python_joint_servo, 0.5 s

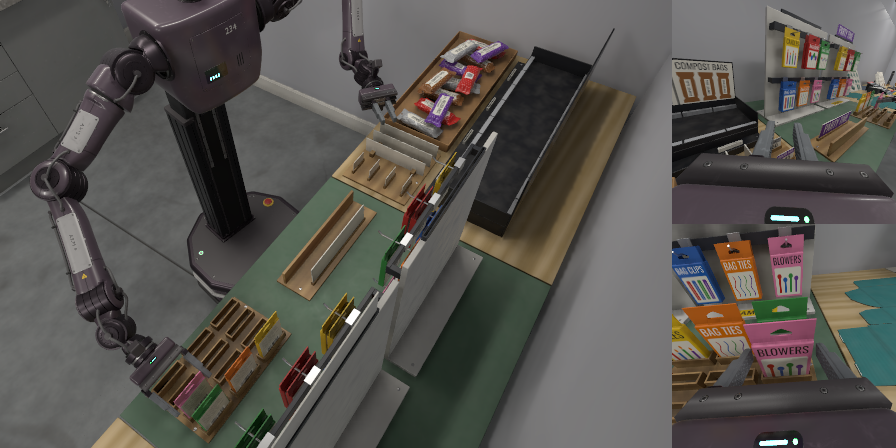R joints 22 65 -37 58 -11 23 -117, 630 -562 88, 89 17 -42, 19 -98 0, 90. L joints -18 95 -51 114 58 18 -110, 434 324 179, 87 -50 -6, -50 -87 0, 26. Torso joints 757. Base. Camera 1084 -567 1153, -41 42 -81, 72 69 0
right.servo_j([0.377, 1.129, -0.647, 1.015, -0.184, 0.393, -2.049])
right.gripper.move(0.090)
left.servo_j([-0.320, 1.651, -0.884, 1.987, 1.021, 0.308, -1.924])
left.gripper.move(0.026)
torso.move(0.757)
base.move(0.000, 0.000, 0.000)

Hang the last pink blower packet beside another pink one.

right.servo_j([0.376, 1.129, -0.646, 1.016, -0.184, 0.392, -2.048])
right.gripper.move(0.074)
left.servo_j([-0.320, 1.651, -0.883, 1.987, 1.020, 0.308, -1.924])
